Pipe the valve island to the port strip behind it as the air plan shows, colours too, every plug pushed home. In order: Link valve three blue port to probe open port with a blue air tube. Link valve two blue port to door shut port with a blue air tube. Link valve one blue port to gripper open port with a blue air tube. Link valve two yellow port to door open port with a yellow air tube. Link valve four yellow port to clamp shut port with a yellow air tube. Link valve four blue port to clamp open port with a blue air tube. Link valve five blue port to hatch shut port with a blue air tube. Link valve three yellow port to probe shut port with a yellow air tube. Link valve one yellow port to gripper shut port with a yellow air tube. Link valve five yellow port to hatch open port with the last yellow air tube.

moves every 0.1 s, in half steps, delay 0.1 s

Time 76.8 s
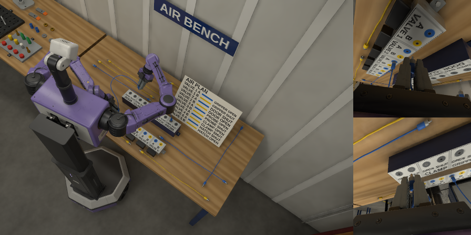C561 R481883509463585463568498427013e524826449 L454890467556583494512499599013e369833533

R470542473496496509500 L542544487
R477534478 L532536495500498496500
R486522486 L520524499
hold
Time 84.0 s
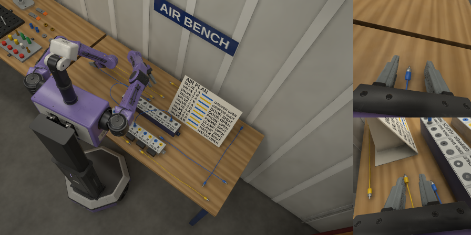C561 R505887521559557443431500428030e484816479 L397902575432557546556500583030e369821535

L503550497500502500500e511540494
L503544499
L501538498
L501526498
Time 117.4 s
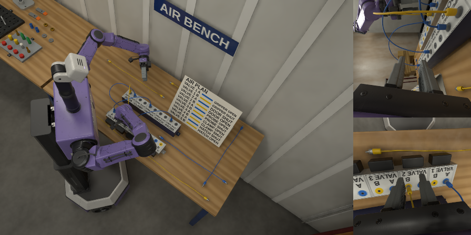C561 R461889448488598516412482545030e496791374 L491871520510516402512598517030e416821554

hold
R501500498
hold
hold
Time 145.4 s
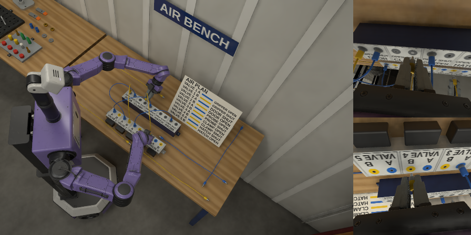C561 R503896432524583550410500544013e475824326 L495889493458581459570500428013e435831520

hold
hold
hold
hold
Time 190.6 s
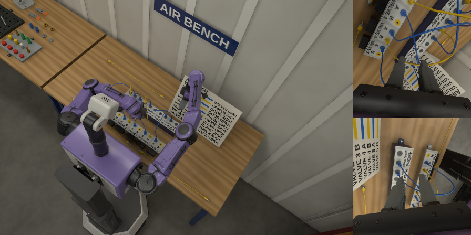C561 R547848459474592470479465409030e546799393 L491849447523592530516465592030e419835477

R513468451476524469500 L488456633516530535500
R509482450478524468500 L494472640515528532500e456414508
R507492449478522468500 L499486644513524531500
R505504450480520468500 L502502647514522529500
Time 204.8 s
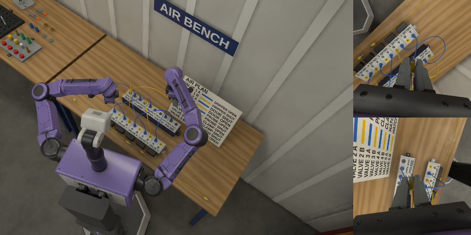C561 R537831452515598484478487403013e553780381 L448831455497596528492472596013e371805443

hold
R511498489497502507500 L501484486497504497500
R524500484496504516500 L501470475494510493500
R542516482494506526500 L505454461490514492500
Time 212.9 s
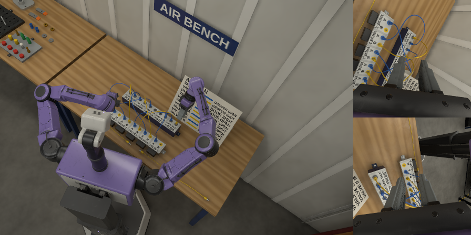C561 R541836439473587459450451428030e565785379 L451825454507578562517438576030e370808443

L493504508 B526502566
B529502571
R497498501 B528502571
B527502565
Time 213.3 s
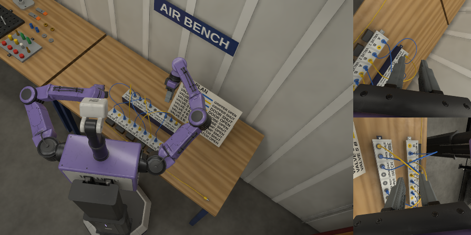C561 R521836468482587454465450420030e557785413 L430826465495578562502438578030e353808437

B523501557
B518501543
R501500496 B511500527
L504498495 B505500513
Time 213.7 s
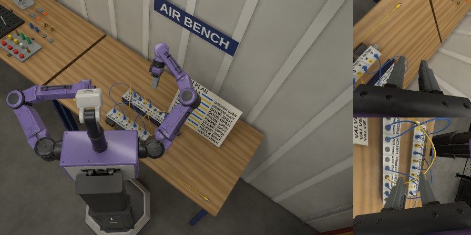C561 R505836484488587452476450417030e549785432 L416826470488578561492438578030e344808432

R506498491 B504500514
B508500528
R500500500 B514501547
B519501560
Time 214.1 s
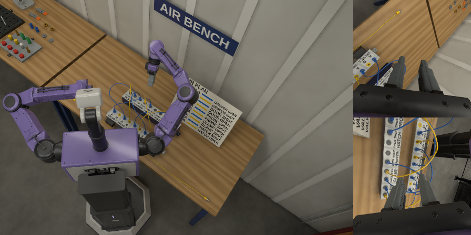C561 R499836488491587452481451415030e545785440 L410825468483578561487437577030e340808429

B522501566
R492500503 L492502503 B522501566
B519501562
B515501551
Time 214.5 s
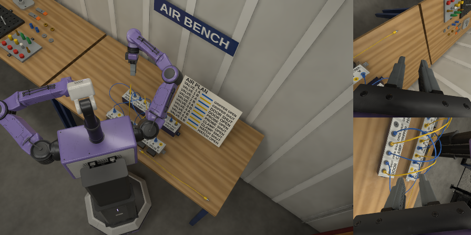C561 R468836507502587450499450413030e523785470 L385826469472578555471438573030e325808413

R504498495 B511501535
L505498498 B506501516
R506500500
hold
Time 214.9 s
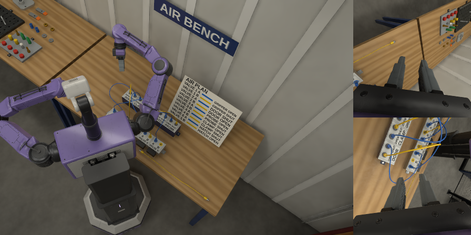C561 R458836510505587451504451413030e515785478 L378826467468578554466438571030e322808408

hold
hold
L497500501
hold
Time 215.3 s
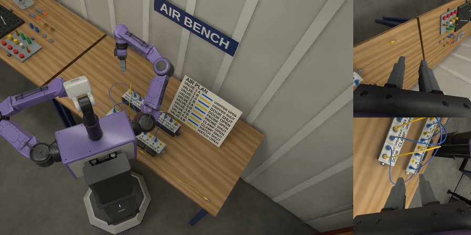C561 R459836510505587451504451413030e516785477 L379826467468578554467438571030e322808409

hold
hold
hold
hold
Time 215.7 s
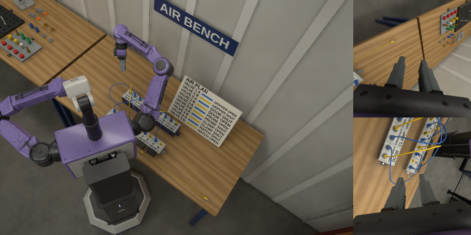C561 R459836510505587451504451413030e516785477 L379826468468578554467438571030e322808409

hold
hold
R491504496502508490500 L498516510494508510500 B500500500
R482508491506518479500 L498534521487514523500
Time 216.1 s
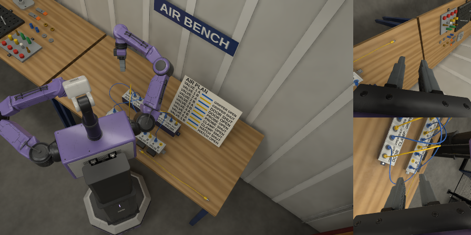C561 R459836510505587451504451413030e516785477 L379826468468578554467438571030e322808409

R470512484507526471500 L497558535481520531500
R461514480509530467500 L493574545480522535500
R456516476509530467500 L493584549480524535500
R455518473510528465500 L493586551479524537500
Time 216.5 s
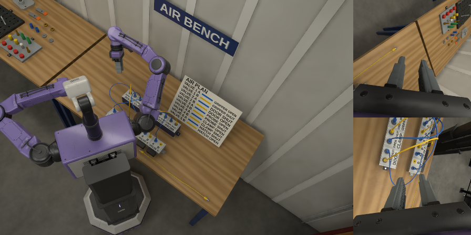C561 R454838507512588453484455412030e511782477 L378835473460577549485441580030e324807412

R456516470508526464500 L495584550479526537500
R458516466507524466500 L496582548479526537500
R461514467505520465500e435486496 L496580548480528535500
R464514466505518465500 L494580547480528535500
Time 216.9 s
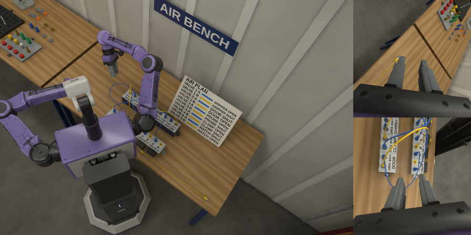C561 R447841502523586455463464414030e501778476 L378849482451574546508451587030e329809417

R465514469503516465500 L494582547480528535500
R467512470502516462500 L494584547480528535500
R469512470503516460500 L496588548480528535500
R472512472502514458500 L495592550480528533500
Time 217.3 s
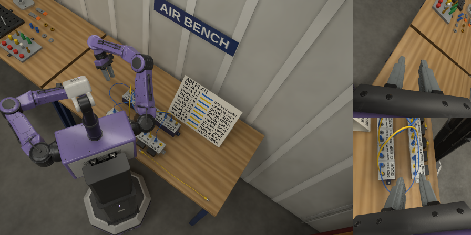C561 R441843497536581453449475418030e489776475 L376863489444569546530466589030e334812423

R475512475501512455500 L495598550480528533500
R478514478499512454500 L493604549480530533534
R483516483499510459500 L494608543482530534500
R486520486501508466500 L495610535484528530500
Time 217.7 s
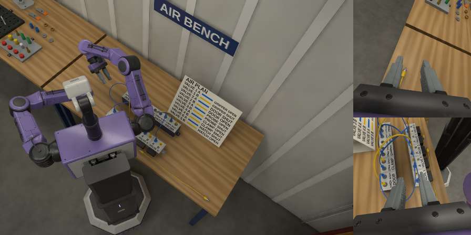C561 R437845493551570450438490422030e473777472 L375879498438563547549484586053e341817428

R493520491501506475500 L499600523486522525500
R496522494500504483500 L501586513489516517500
R499518497 L502568505494510510500
R501516498 L502552501
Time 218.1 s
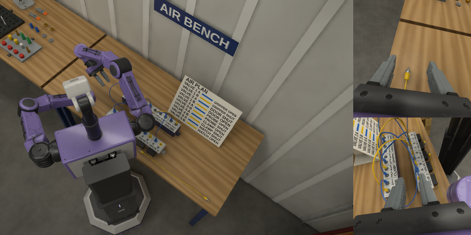C561 R436849492560562449435500424030e462781470 L375896502435558550561499580064e348827431

R500510500 L500532500
hold
hold
hold
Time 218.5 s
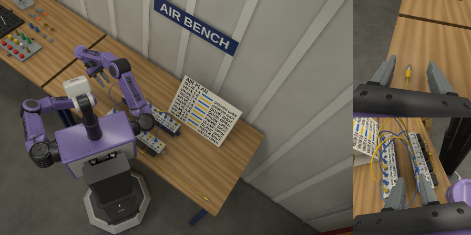C561 R436850492560562449435500424030e462782470 L375900502435558550561500579064e349830431

hold
L498520499500500500466
L498538499
L498552499
L497550501
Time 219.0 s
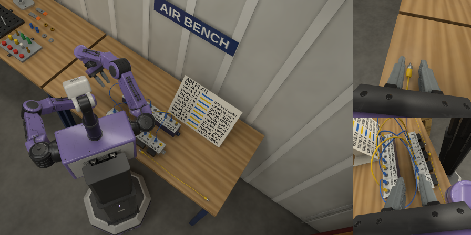C561 R436850492560562449435500424030e462782470 L374905502435558550561500579030e350833431

L498544499
L498538499
L501524498
hold
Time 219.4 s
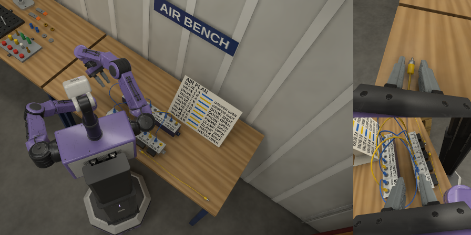C561 R436850492560562449435500424030e462782470 L374911502435558550561500579030e351836431

hold
L500504500500500500470
hold
hold
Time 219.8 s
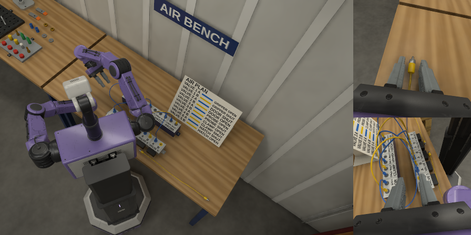C561 R436850491560562449435500424030e462782470 L374911502435557550561500579017e352837431

hold
L501502503
L501492503
L501482503
L499472502
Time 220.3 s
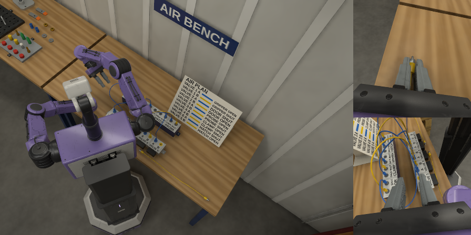C561 R436850492560562449435500424030e462782470 L374911502435557550561500579013e352837431

L500470500
L501478498
hold
L500496500
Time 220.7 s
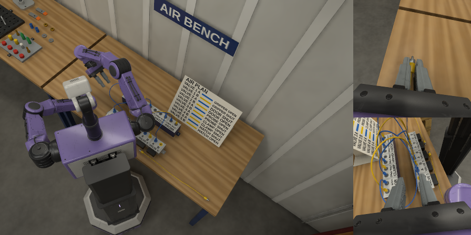C561 R436850492560562449435500424030e462782470 L374907502435557550561500579013e351834431

hold
hold
hold
R501500498 L477500508
R501502498 L453500520
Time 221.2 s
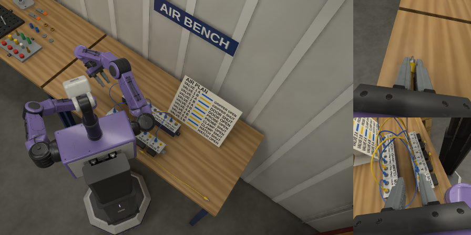C561 R436850492560562449435500424030e462782470 L374907502435557550561500579013e350834431

R498508495502496501500 L419500535
R494516489504492501500e509500506 L399500544
R490532477507484503500 L381498550
R486548464510478506500 L373498553500500500500
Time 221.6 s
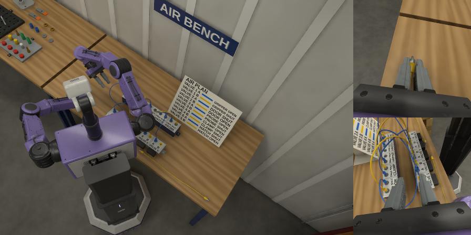C561 R436852491561562451437500423030e463782471 L362907507435558550561500579013e344834428

R480568453512472507500 L370498556500498500500
R474582447512474507500 L368498555500496500500
R466596439509480506500e476534506 L369498553500492500500
R459604434e465550506 L372500550500490500500
